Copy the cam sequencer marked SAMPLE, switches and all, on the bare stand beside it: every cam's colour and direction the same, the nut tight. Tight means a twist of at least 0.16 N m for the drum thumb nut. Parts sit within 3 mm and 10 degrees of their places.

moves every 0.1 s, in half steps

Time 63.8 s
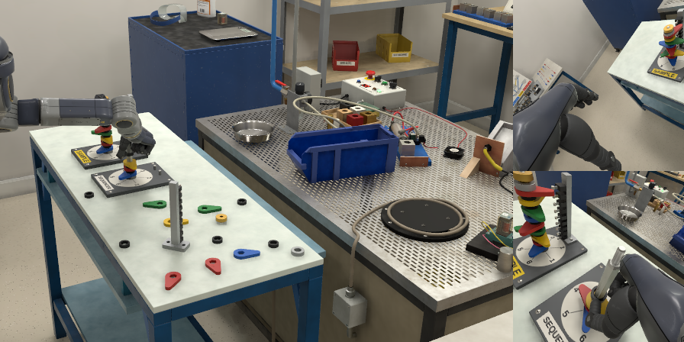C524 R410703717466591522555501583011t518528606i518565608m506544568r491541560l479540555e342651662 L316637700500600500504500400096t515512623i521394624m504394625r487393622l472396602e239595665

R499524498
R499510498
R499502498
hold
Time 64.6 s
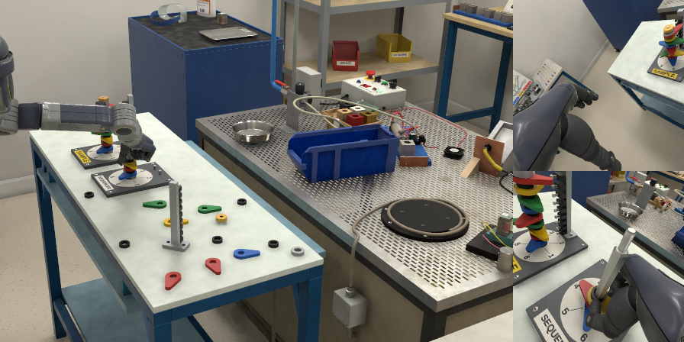C524 R410707717466591522555500583011t518528606i518565608m506544568r491541560l479540555e343652661 L316637699500600500504500400096t515512623i521394624m504394625r487393622l472396602e239595665

R501498496
R509492490t500498500i500502500
R522486481t500497501i500503500
R536480468t499492501i499508500m500500501r500500501l500500501
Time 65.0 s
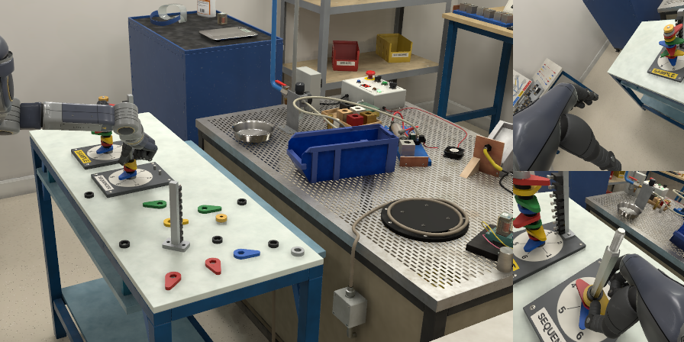C524 R413706716466591522555500583015t518526606i517567608m506544568r491541560l479540555e344652661 L316637700500600500504500400096t515512623i521394624m504394625r487393622l472396602e239595665

R548478455500496500500t498491500i499510500m500500504r500500502l500500502
R556480441500486500500t498493500m500499505r500498503l500500503e563500511
R556486430500476500500r500499503l500500502e581502508
R551494427502470501500m500500502l500500502e585508499
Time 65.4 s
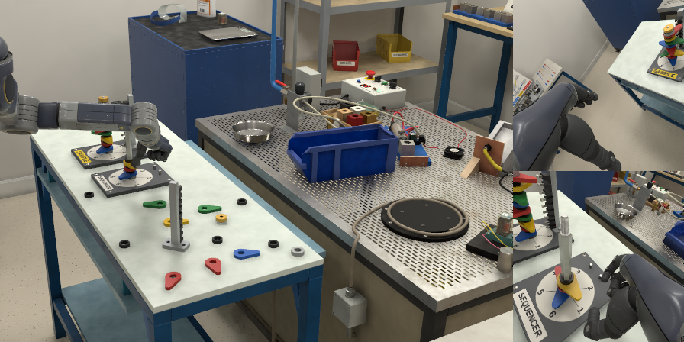C524 R424702704464592519547500588028t516517607i516577608m506543573r491540563l479540557e357653663 L316637700500600500504500400096t515512623i521394624m504394625r487393622l472396602e239595665

R543504427500468500500m500500501r500500502e584512490
R532514428500466500500m500500501e578514482
R525520430500466500500m500500501r499500502l500499501
R521524437500466500500
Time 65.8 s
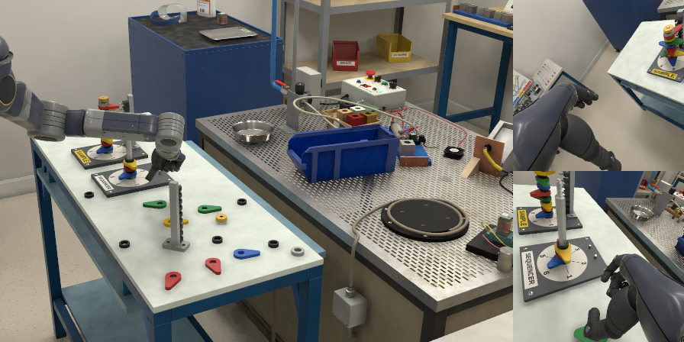C524 R432705688461592509523500597028t516517607i516577608m506543574r490540565l478540558e374656660 L316637700500600500504500400096t515512623i521394624m504394625r487393622l472396602e239595665

R517528447499468502500
R510528457500470500500l501500501
R507528467500474500500
R504526478500480500500
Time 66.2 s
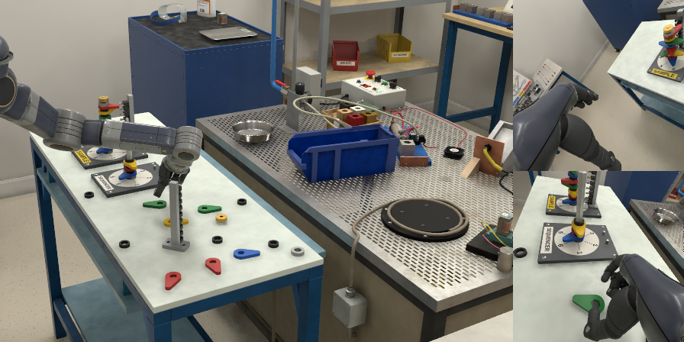C524 R435711678459591500500500600028t516517607i516577608m506543574r490540566l479539560e384659654 L316637700500600500504500400096t515512623i521394624m504394625r487393622l472396602e239595665

R501524488500486500500
R500514494
R499502498500498500500
hold
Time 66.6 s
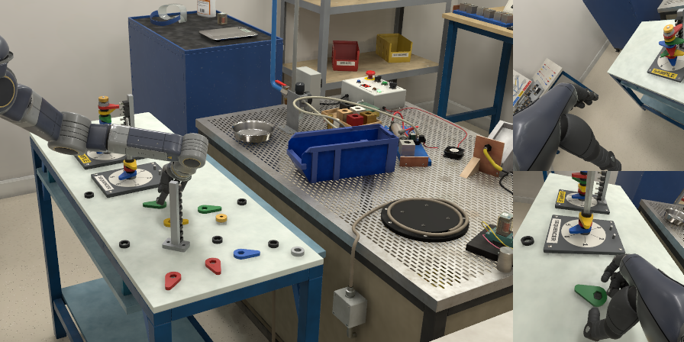C524 R436715677459591497494500600028t516517607i516577608m506543574r490540566l479539560e387660652 L316637700500600500504500400096t515512623i521394624m504394625r487393622l472396602e239595665

hold
hold
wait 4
R496514507
R496530514
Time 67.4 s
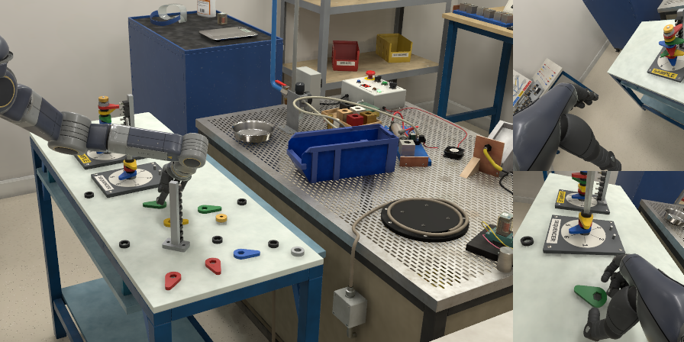C524 R436716677459591497494500600028t516517607i516577608m506543574r490540566l479539560e387660652 L316637700500600500504500400096t515512623i521394624m504394625r487393622l472396602e239595665

R497532510
R499524504
R498516499
R499508498t501505500i500496500
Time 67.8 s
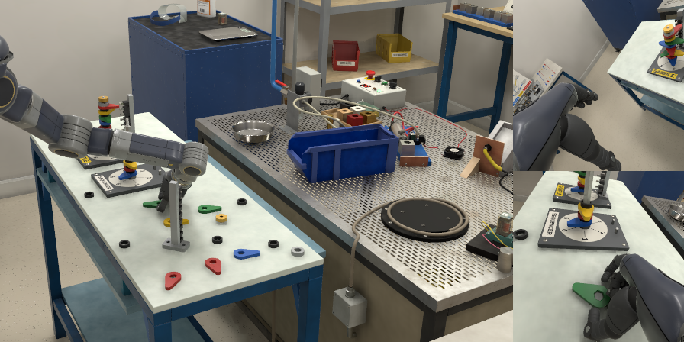C524 R435722679459591497494501600028t516517607i516577608m506543574r490540566l479539560e388661650 L316637700500600500504500400096t515512623i521394624m504394625r487393622l472396602e239595665

R499502498t501506500i500495500
R499500498i500495500
Ri500495500
R498500499i501495500
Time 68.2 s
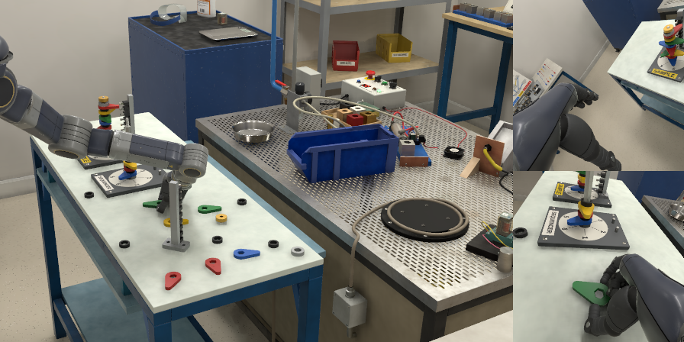C524 R436723679459591497494500600020t517522607i517571608m506543574r490540566l479539560e388662650 L316637700500600500504500400096t515512623i521394624m504394625r487393622l472396602e239595665

Rt499497500i500499500
Rt499500499i500498499m500500499r500501499l500500499
R497498497t499504498i500496498m500500497r500500497l500500497e498494506
R497490497t500506498i501495498
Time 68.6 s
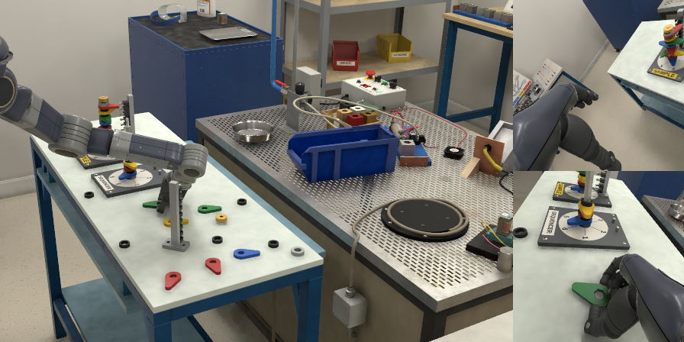C524 R435723679459591497494501600019t517522606i517569607m506543572r490540565l479540558e388661650 L316637700500600500504500400096t515512623i521394624m504394625r487393622l472396602e239595665

R498476499m500500497r500500497
R495456505i501495499m500500497r500500497l501501498
R489436511t500502500i500497500m500500497l501501498
R484420520500502500500m500500497r500500497l501501498
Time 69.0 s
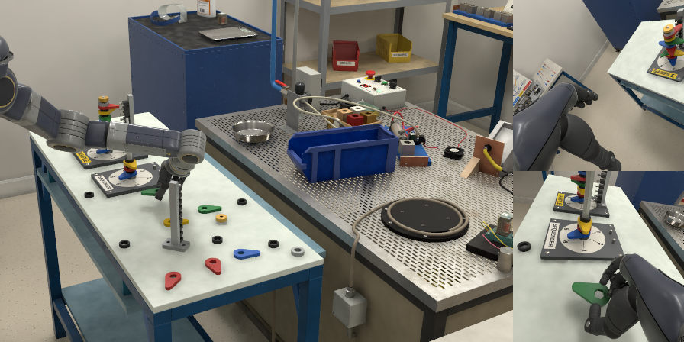C524 R434712681459591497494500600019t517523606i517570608m506544569r490540561l479540555e386659653 L316637700500600500504500400096t515512623i521394624m504394625r487393622l472396602e239595665

R478414527i500496499m500500497l500500498
R474412534500502500500r500501498l500500498e474466534
R471414538500502500500t501503499i501495498m500501498r500501498e472462536
R467418543500502500500t501504499i501494498m500501498r500501498l500501498
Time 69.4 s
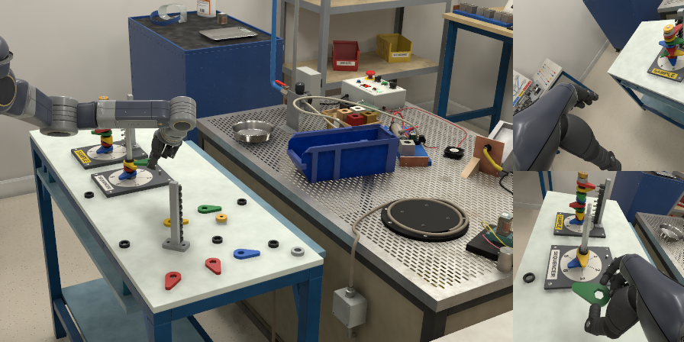C524 R429693689460592498496500600019t517523607i517569608m506544566r490541559l478541553e379652660 L316637700500600500504500400096t515512623i521394624m504394625r487393622l472396602e239595665

R466422547500504500500m500501498r500501498
R463426550m500501498r500501498l500501498
R460430553501502502500t500502499i501497499m500500499r500501499l500500499
R459436559501502502500l500500501
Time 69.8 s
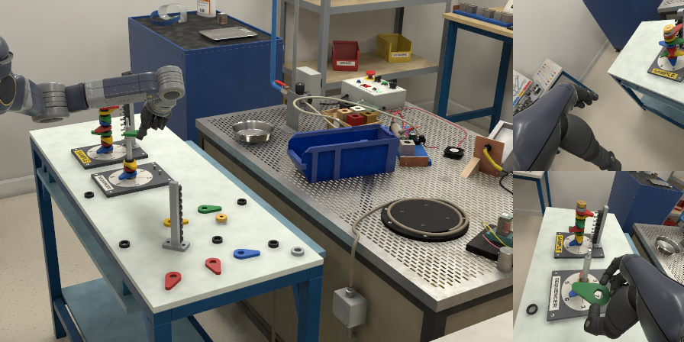C524 R421678701459591499498500600020t518523607i517569608m506545564r490542557l478542551e372645666 L316637700500600500504500400096t515512623i521394624m504394625r487393622l472396602e239595665

R456444563500504500500m500499501r500501501e461464520
R456458563500504500500i500496499m500499502e460470516
R457474557502504501500e464480511
R468496541500504500500
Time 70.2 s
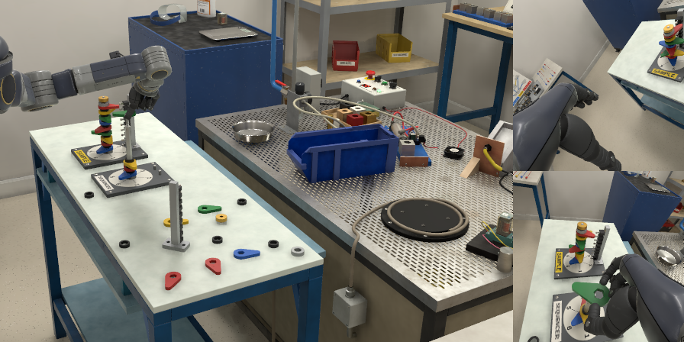C524 R412671715459591500501500600019t518523607i517570608m506544566r490542558l478542553e365639669 L316637700500600500504500400096t515512623i521394624m504394625r487393622l472396602e239595665

R480510526500504500500
R491510512
hold
hold
hold
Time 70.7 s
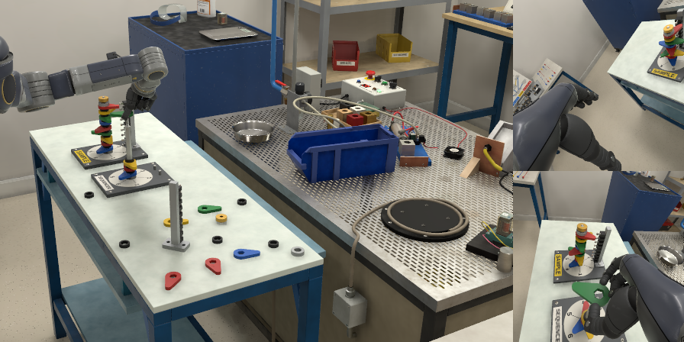C524 R410672717459591501503500600019t518523607i517570608m506544566r490542558l478542553e362640669 L316637700500600500504500400096t515512623i521394624m504394625r487393622l472396602e239595665

hold
R497508497501506498500
R497518495501510498500
R497524495
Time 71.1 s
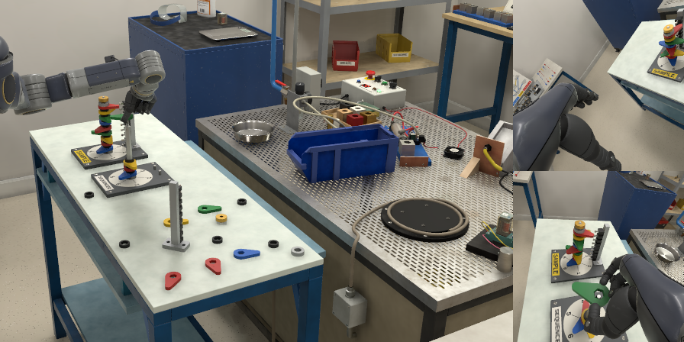C524 R410675717460591503507500600019t518523607i517570608m506544566r490542558l478542553e360641669 L316637700500600500504500400096t515512623i521394624m504394625r487393622l472396602e239595665

R497524495500502500500
R497520497
R499518498
R499520498
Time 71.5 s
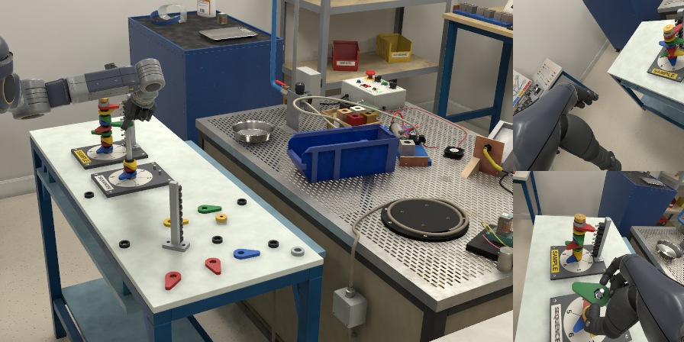C524 R410680717459591503507500600019t518523607i517570608m506544566r490542558l478542553e360644668 L316637700500600500504500400096t515512623i521394624m504394625r487393622l472396602e239595665

R499522498
R499528498
R499538498
R497548497r500500501l501499501e498516491
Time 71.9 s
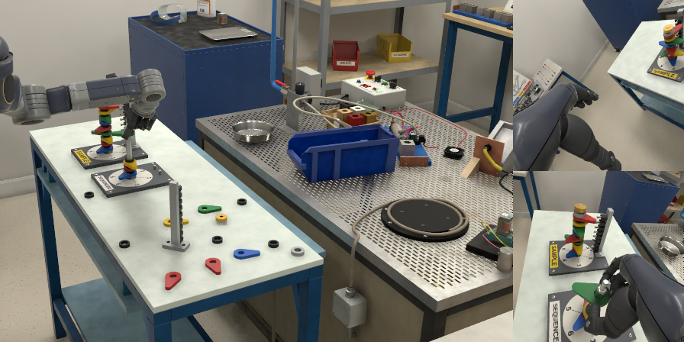C524 R410688717459591503507500600019t517523607i517570608m506544566r490542558l478542553e360647666 L316637700500600500504500400096t515512623i521394624m504394625r487393622l472396602e239595665

R497552497e498516491
R497554497
R497552497t500503499i501495498r500500499l500500499
R499544498i501494498m500501499
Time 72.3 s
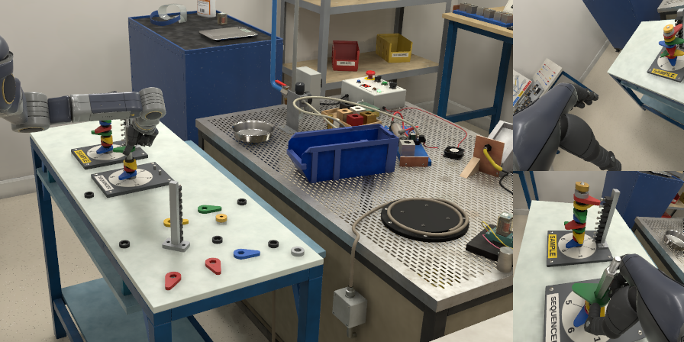C524 R410700717459591502507500600019t517523607i517570608m506544566r490542558l479541553e360651664 L316637700500600500504500400096t515512623i521394624m504394625r487393622l472396602e239595665

R497534497t500504499m500501498r499501498l500501498
R497522497r499501498
R497510497t500502499i501496498
R499504498i501495498
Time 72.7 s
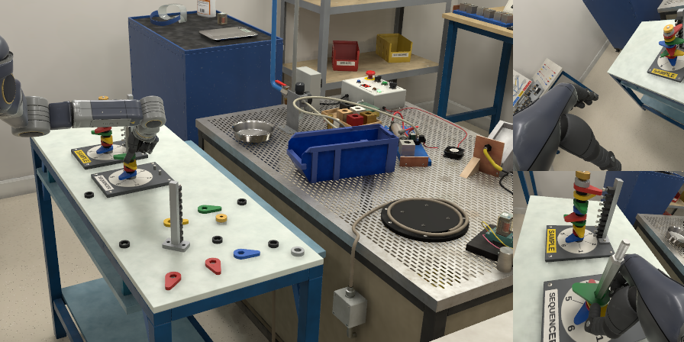C524 R410704717459591503507500600019t517523607i517570608m506545564r490543557l478542552e361654663 L316637700500600500504500400096t515512623i521394624m504394625r487393622l472396602e239595665

Ri500496498m500500501r500499501l501499501
hold
Rm500499502r500499502
Rt500501500i500497499r500500501
Ri500499500m500500499r500500499
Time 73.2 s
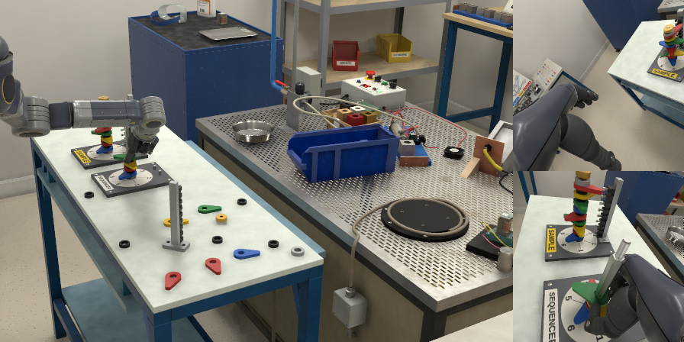C524 R410704717459591503507500600019t517523607i517570607m506544566r490542558l479541553e361654663 L316637700500600500504500400096t515512623i521394624m504394625r487393622l472396602e239595665

R496498499t500499500i500501500l500500499
Rt500498500i500502500
R501496498t500496501i500503500
R512492495t499495500i499504500
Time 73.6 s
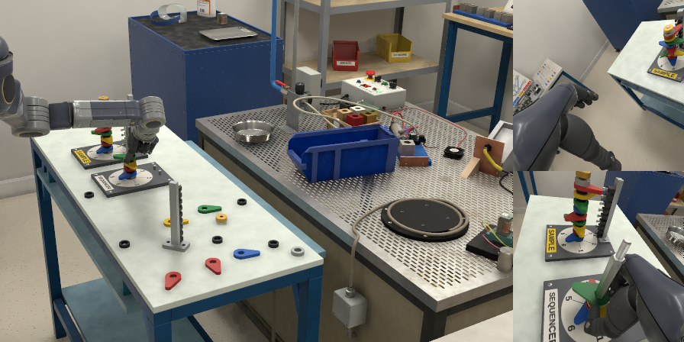C524 R410704717459591503507500600023t517521607i517572608m506545564r490542557l478541552e361654663 L316637700500600500504500400096t515512623i521394624m504394625r487393622l472396602e239595665

R525486490i499505500m500499505r500499504l500500503
R545482479m500500506l500499503
R559480466m500500506l501498504e551484504
R568482450500504500500m500500505r500498503l501499504e554486500
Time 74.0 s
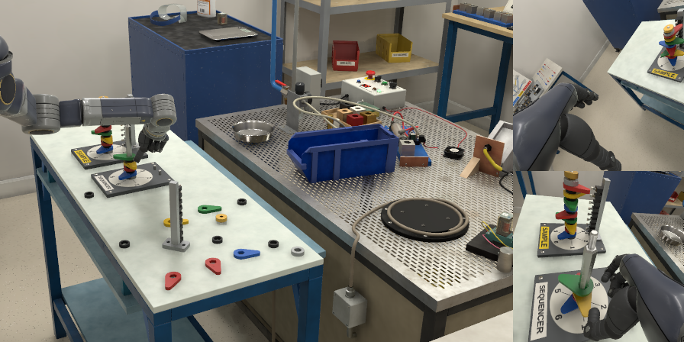C524 R419701713460591503507500600029t516517607i516577608m506544570r490541561l478539555e369652663 L316637700500600500504500400096t515512623i521394624m504394625r487393622l472396602e239595665

R571486437500506500500m500499504r500498503l501500504e555494494
R570492426500508500500r500499503e553500488
R563496422500508500500t501505500i501496500m500500502r500501503l500500502e550502485
R558500418500508500500i501495500
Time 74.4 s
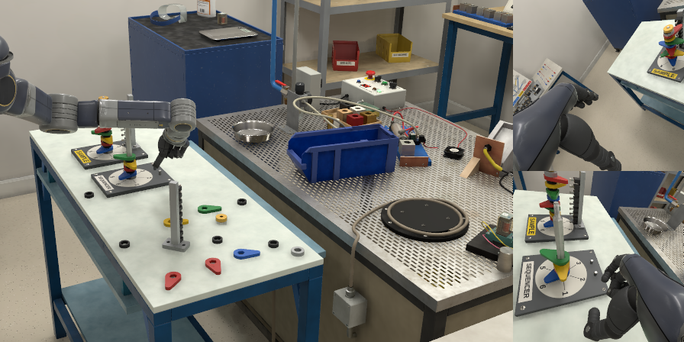C524 R435700698460591505513500599027t516518607i516576608m506543574r490539564l479539559e380651661 L316637700500600500504500400096t515512623i521394624m504394625r487393622l472396602e239595665

R556502416500508500500i501495500
R555504413500508500500t500503500i500496500
R553508413500508500500
R551508412500508500500e550502470
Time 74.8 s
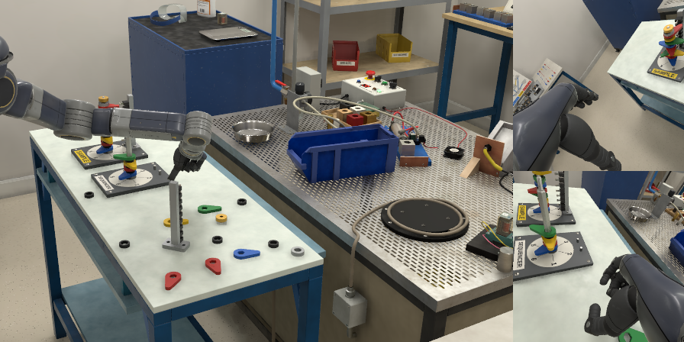C524 R447701680460591508519500598019t517523607i517570608m506544574r490540566l478539559e391653655 L316637700500600500504500400096t515512623i521394624m504394625r487393622l472396602e239595665

R549508412500508500500t500498500i500498500e550500468
R547510411500508500500t500501499i501496499m500500498r500500499l500500499e552500462
R547514411500510500500t500499500i500499500m499500500r500500501l501500500
R547514411500510500500t500501500i500501500m500500501
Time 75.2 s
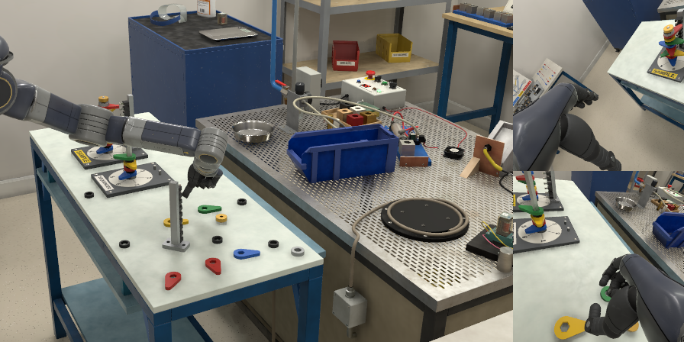C524 R459704661460591511526500597017t517523606i517568607m506544573r490540565l478539559e403653647 L316637700500600500504500400096t515512623i521394624m504394625r487393622l472396602e239595665

R546516409500508500500m500500501r500500501
R543518410499508498500
R543520412499510498500i500501500
R539522419500512500500e543494443
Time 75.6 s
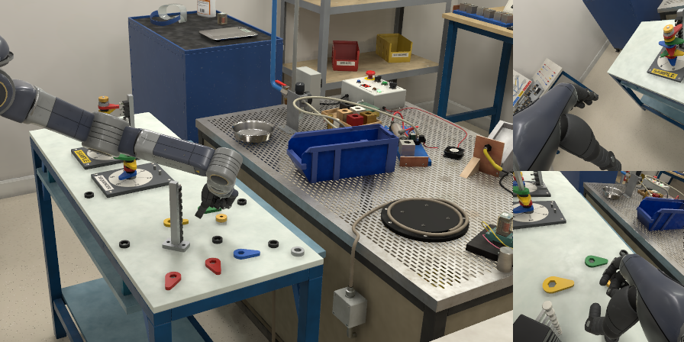C524 R469708642461591513532500595018t517523607i517570608m506544574r490540566l479539559e413654634 L316637700500600500504500400096t515512623i521394624m504394625r487393622l472396602e239595665

R534524430500512500500e535494447
R524526451501510498500e522500458
R513524468501508498500
R504514485
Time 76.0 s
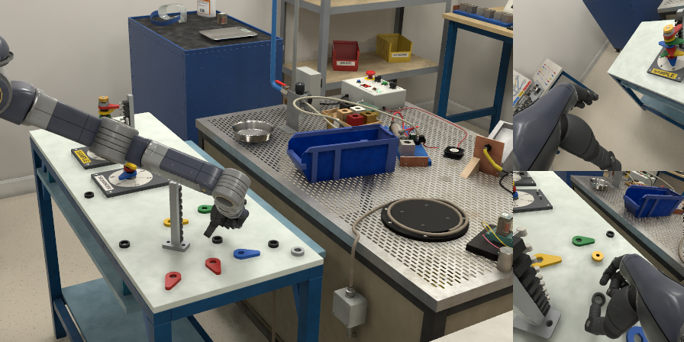C524 R475714631462591516539500592019t517523607i517570608m506544574r490540566l479539559e419653625 L316637699500600500504500400096t515512623i521394624m504394625r487393622l472396602e239595665

hold
hold
hold
R503516505
